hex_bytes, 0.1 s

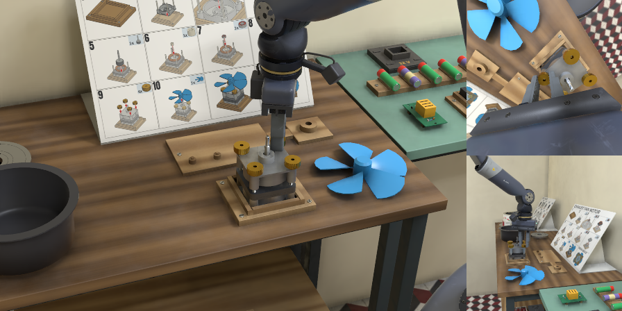R 81 680 1054, 1 100 -1, -13 0 -99, 22. Base. Camera 772, 1 56 83, 100 -1 0

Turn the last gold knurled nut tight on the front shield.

8008018008187F7A99FF9800800800
